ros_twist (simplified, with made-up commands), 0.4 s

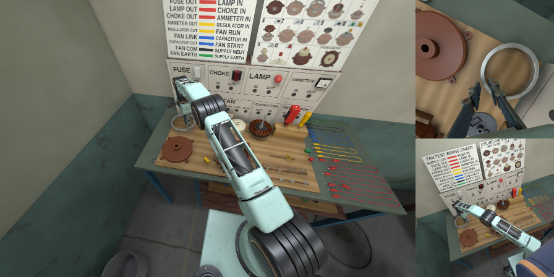R 597 400 79, 0 -1 -100, 76 65 0, 24. Base. Camera -6 149 722, 61 12 -78, 19 -98 0

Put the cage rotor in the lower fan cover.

twist: {linear: {x: -0.006, y: 0.002, z: -0.020}, angular: {x: 0.00, y: 0.00, z: 0.00}}
gripper: {position: 0.024}
cmd_vel: {linear: {x: 0.000, y: 0.000}, angular: {z: 0.000}}
